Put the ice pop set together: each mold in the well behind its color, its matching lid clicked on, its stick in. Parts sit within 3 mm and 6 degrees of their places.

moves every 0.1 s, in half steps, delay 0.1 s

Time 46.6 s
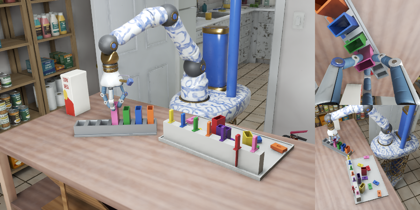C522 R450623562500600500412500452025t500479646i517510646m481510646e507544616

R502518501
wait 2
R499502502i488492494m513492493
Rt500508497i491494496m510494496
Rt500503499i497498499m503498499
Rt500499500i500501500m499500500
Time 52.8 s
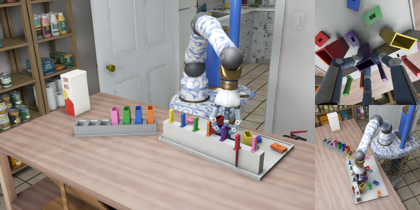C522 R554628513496600494475493403029t500478647i519511647m480511647e542551595

Rt500510496i487493493m512493494
Ri488493494
hold
hold
R498474499
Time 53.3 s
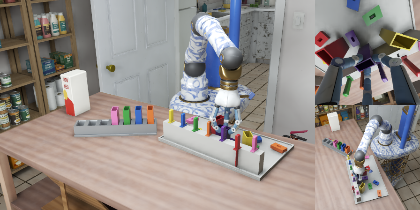C522 R554628513496600494475493403026t500479646i518511646m481511646e542551595

R498446499
R500418500
R502400501498500499500
R500388500
R494386501t500510496i488492494m513493494
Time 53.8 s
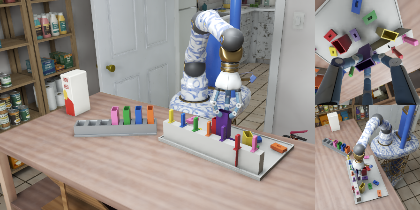C522 R554610513496600493475492403026t500479646i518511646m481511646e542550597

R475398510500504500500
R449414520500510500500
R421446535500516500500m512493494
R402480543500520500500
R393500546502522501500
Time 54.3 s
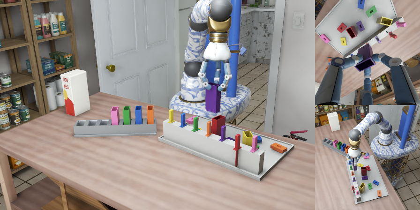C522 R542589518496600492467492406026t500479646i518510646m482511646e540547599

R393504546503522499500
R396506545503522499500
R393506546500522500500
R393506546500522500500
R395506547502522501500
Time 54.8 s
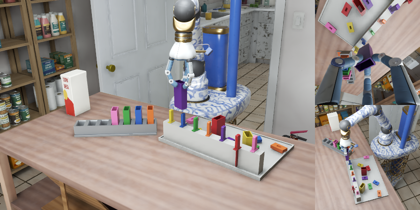C522 R514590530495600494449492414026t500479646i518510646m482511646e531539612

R394506544502522501500
R394504544502522501500
R396506545502522501500
R396506545502520501500
R396506545502520501500
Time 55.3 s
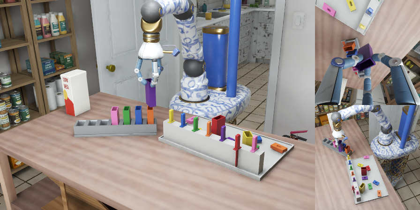C522 R487592541495600496434493426026t500479646i518510646m482511646e524538617

R393506546502522501500
R393506546502522501500m511492495
R396506545501522503500
R396506545501522503500
R397510544499520502500
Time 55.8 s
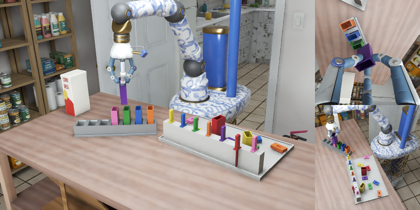C522 R459594553494600498420494440026t500479646i518510646m481510646e514540618

R403528541500520500500
R416550537502518501500
R445574524
R474588512501504503500
R494578506499502502500
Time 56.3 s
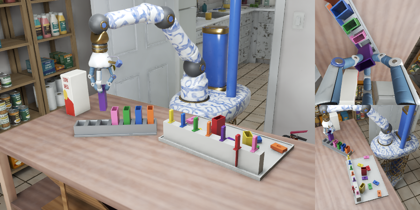C522 R438606562494600499413494451026t500479646i518510646m481510646e503546616

R502556501
R502528501
hold
hold
hold
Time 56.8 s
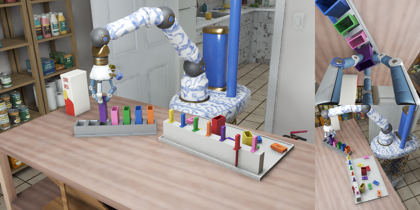C522 R438616562493600499412493452026t500479646i518510646m481510646e503546616

hold
R497506498503500499500
R495512497
R496518495
R498522499
R502532501
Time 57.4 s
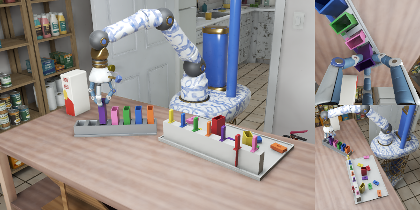C522 R437619562493600500412494452026t500479646i518510646m481510646e502547615

R502542501
R500544500
R500536500
R500520500
hold
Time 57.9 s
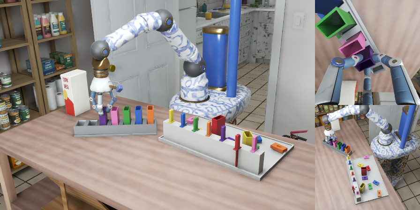C522 R437629562493600500412494452026t500479646i518510646m481510646e501549614

hold
R500502500501500498500t500508496i492494496m509494496
Rt500503499i497498499m503498499
Rt500499500i501500500m499500500
Rt500499500i501501500m499501500
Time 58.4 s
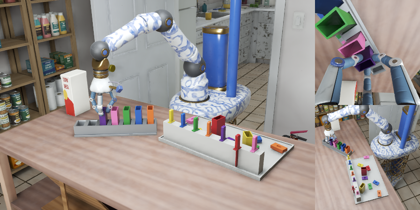C522 R437629562494600501412495452028t500478646i518511646m480511646e501549613

Rt500498500i502501500m499501500
Rt500498500i502501500m498501500
Rt500497500i503501500m497501500
Ri502501500
Rm499500500
hold
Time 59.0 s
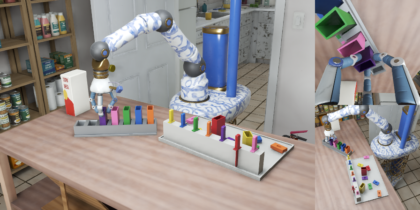C522 R438629562494600501412495452034t500475646i521512646m477512646e501549613

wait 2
R500496500
R500478500
R503456499
R521440492498504499500t500499500i501501500m500501500
R545438481498510499500
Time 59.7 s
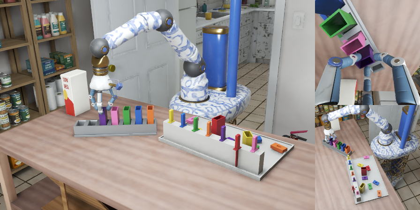C522 R437626561494600501412495452035t500475646i522512646m477512646e501548614

R571448467497516501500
R590466458497520498500
R600480454497522498500
R603488453497522498500m499500500
R604494455497522498500
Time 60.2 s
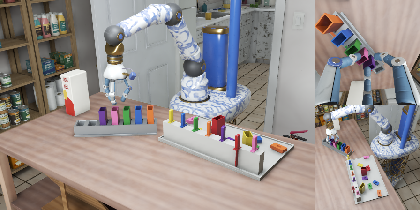C522 R454613554494600499407494463037t500474646i523513646m477513646e512542615

R603496453496522495500
R603496453496522495500
R604496452497522498500
R604496452497522498500
R603496453498522496500
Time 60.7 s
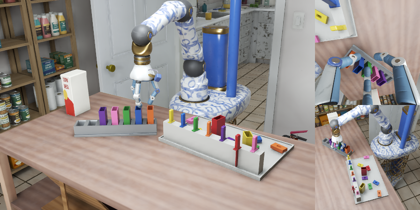C522 R484612541496600496401496485037t500474646i523513646m477513646e523539614

R601496455496524495500
R603498453495524497500
R603496453495522497500
R603496453498522496500
R603496453498522496500
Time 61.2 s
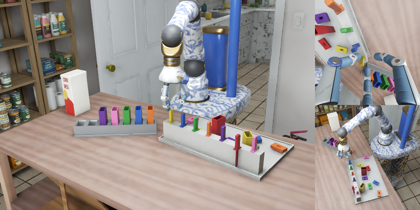C522 R511611529498600494400498505037t500474646i523513646m477513646e532540610

R604498452496522495500
R604498452495522497500
R603498453495522497500
R603498453496522495500
R603498453498522496500
